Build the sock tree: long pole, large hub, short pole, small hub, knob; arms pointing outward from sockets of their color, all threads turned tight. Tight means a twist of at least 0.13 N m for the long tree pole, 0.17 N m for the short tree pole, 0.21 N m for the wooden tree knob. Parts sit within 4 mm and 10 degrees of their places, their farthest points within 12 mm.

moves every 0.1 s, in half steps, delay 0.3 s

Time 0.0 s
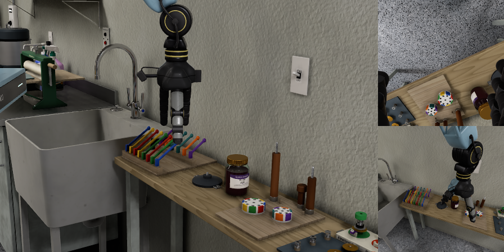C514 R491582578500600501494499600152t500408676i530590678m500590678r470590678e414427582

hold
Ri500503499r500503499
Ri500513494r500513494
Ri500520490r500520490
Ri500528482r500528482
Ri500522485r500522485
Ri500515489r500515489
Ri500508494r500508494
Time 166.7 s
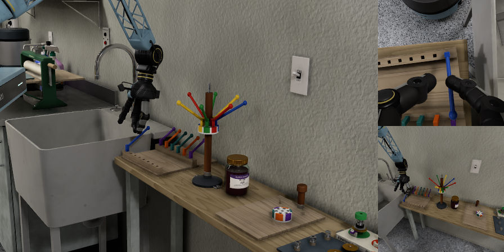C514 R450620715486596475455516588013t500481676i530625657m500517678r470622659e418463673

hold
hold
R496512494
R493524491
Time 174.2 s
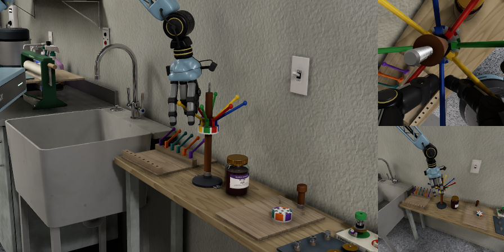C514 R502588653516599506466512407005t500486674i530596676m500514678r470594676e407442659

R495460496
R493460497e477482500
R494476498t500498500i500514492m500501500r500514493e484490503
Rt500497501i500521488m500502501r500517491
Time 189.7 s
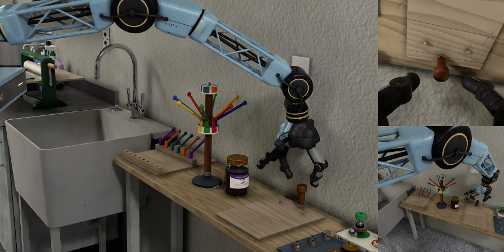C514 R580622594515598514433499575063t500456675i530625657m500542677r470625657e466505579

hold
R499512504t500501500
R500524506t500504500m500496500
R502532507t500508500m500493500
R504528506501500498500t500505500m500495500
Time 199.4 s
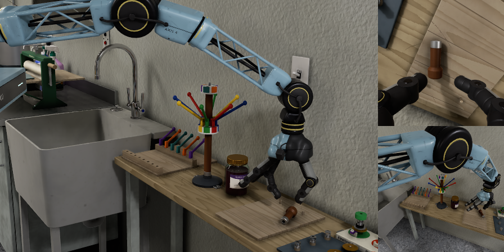C514 R570630579499600500415500553041t500467676i530625657m500531678r470623659e466510578

hold
R500510500
R501518498
R501522498502500501500
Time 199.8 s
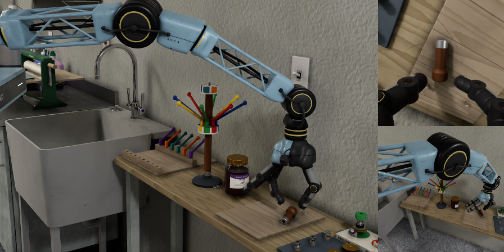C514 R571633579500600500415500552041t500467676i530625657m500531678r470623659e467514579

R500520500
R500518500
R500518500
R500512500
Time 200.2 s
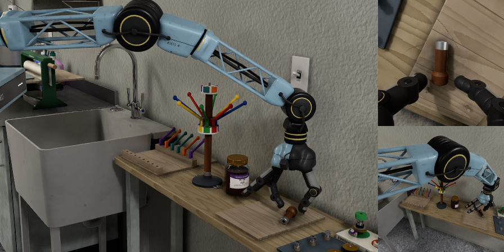C514 R571636579500600500415500552041t500467676i530625657m500531678r470623659e468517579

hold
hold
hold
Rt500501500m500498500r500502498
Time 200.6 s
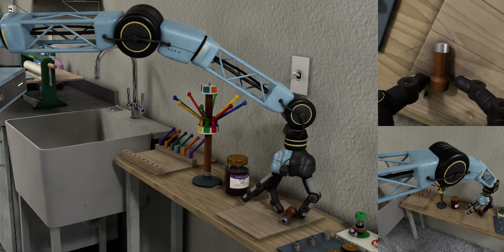C514 R571640578499600500415499552041t500467676i530625657m500531678r470623659e468520579

Rt500505500m500495500
hold
Rm500495500
Rt500504500m500495500
Rt500504500m500495500
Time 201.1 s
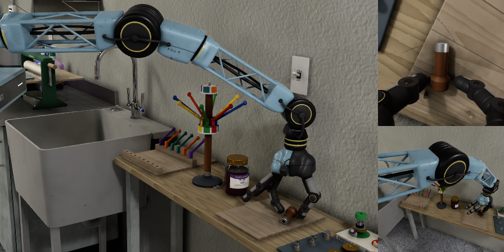C514 R571640579500600500415500552036t500469676i530625657m500528678r470622659e468520579

Rt500504500m500495500
Rt500504500m500495500
Rt500503499i500498501m500494498r500502498
Rt500507497i500495504m500488495r500499501
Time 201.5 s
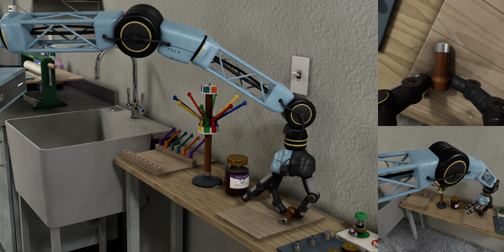C514 R571640579500600500415500552027t500473676i530625657m500523678r470622660e468520579

Rt500510496i500493506m500482493r500494505
Ri500492506r500492506
Rt500511496i500492506r500491507
Ri500492506r500492505
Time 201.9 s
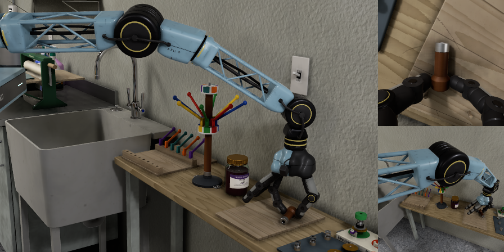C514 R571640579500600500415500552024t500474676i530622659m500521678r470620661e468520579

Ri500492505r500492505
R500498500i500492505
R496484499501510498500i500492505r500492504
R493468497501524498500i500492505r500492504
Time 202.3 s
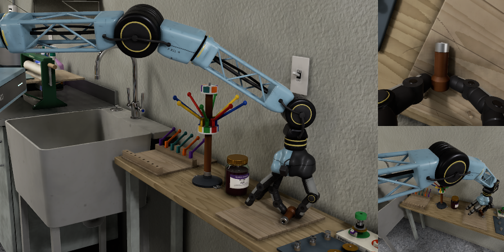C514 R571640579500600500415500552023t500475675i530613666m500521678r470610668e468520579

R483458494500550500500i500492505r500493504
R473464492500574500500i500491504r500493503
R467472492500584500500
R461478490500586500500
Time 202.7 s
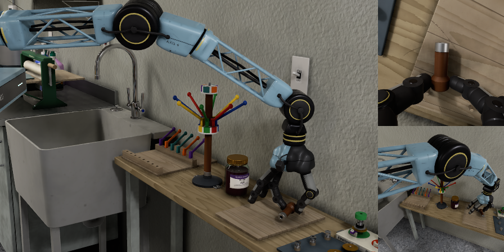C514 R570635578501600500422500563023t500475675i530603672m500521678r470601673e467515578

R462486488500590500500i500498501r500498501
R464494489500592500500
R463498490500594500500
R463500490500594500500e494468532
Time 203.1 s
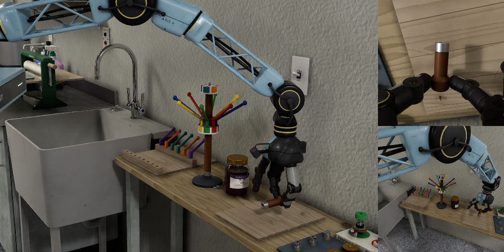C514 R563630576501600500474500597023t500475675i530595675m500521678r470595676e465501580

R461504490500596500500e496474533
R461508490500596500500e495478537
R460512492500596500500e497484537
R462512494500596500500e497486537
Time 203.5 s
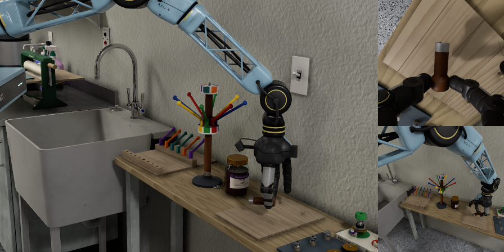C514 R555630574501600500543500590023t500475675i530595676m500521678r470594676e463493585

R460516493500596500500e497490537
R457522490500596500500e497494537
R460524493500584500500
R468518494500562500500
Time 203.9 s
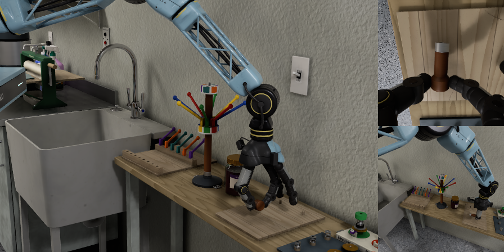C514 R547633572500600500592500538023t500475675i530595676m500521678r470594676e462488593

R478512496500536500500
R490506498500516500500
hold
hold
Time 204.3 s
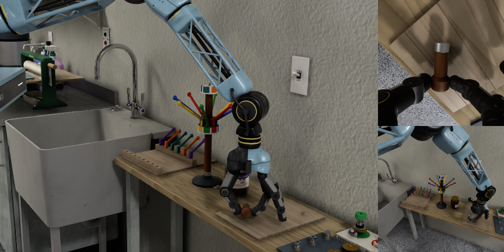C514 R539637571500600500599500484023t500475675i530595676m500521678r470594676e462488599

hold
R500500500
R500504500
R500508500
R500508500
R502506501
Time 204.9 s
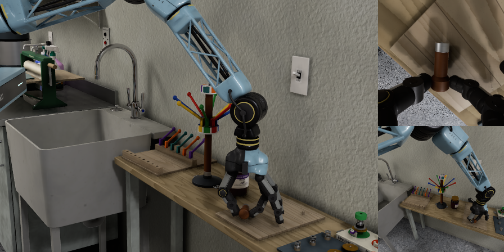C514 R538638571500600500598500480023t500475675i530595676m500521678r470594676e462488600

R502506501
R500506500
hold
hold
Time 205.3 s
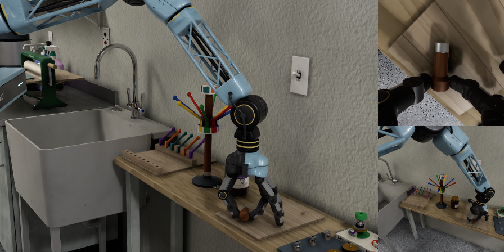C514 R539639571500600500598500480023t500475675i530595676m500521678r470594676e462489600

Rt500508498m500487496
Rt500503499m500496499
Rt500499500m500501500
hold
Rt500499500
